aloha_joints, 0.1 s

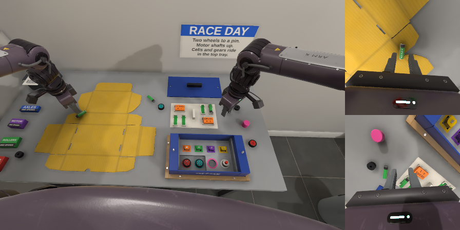R joints 94 31 -113 83 -70 6 95, 535 -177 73, 0 0 -100, -73 68 0, 29. L joints 99 66 -123 77 -66 9 62, 479 491 60, 0 0 -100, 64 77 1, 29. Torso joints 721. Base. Head 7 57. Camera 125 10 639, 54 6 -84, 12 -99 0
[1.729, 1.153, -2.144, 1.336, -1.159, 0.153, 1.078, 0.26, 1.646, 0.549, -1.971, 1.447, -1.216, 0.107, 1.653, 0.26, 0.721, 0.000, 0.000, 0.000, 0.121, 0.994]

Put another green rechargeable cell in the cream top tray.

[1.735, 1.149, -2.154, 1.338, -1.155, 0.157, 1.074, 0.26, 1.600, 0.470, -1.973, 1.215, -1.212, 0.154, 1.713, 0.26, 0.722, 0.000, 0.000, 0.000, 0.120, 0.994]
